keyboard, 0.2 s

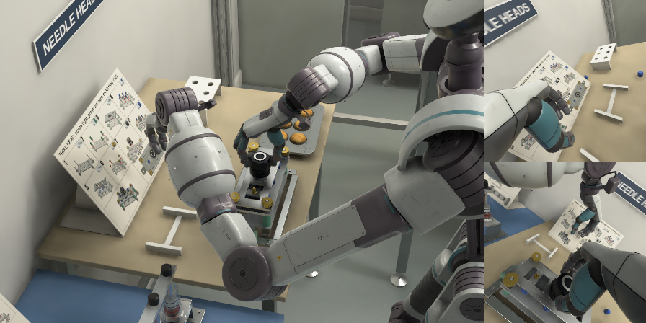R 18 1176 1424, -2 100 0, -99 -2 12, 47, tips 22 23 153, 34 90 155, 9 91 155. L -232 1156 1440, 0 100 0, 61 0 -80, 38, tips 21 -29 153, 34 -87 154, 9 -87 154. Base. Camera 1349, -2 64 77, 100 3 0

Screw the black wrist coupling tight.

R> r1 s1 q9 thumb 0 -4 0 index 0 3 0 middle 0 3 0 L> x1
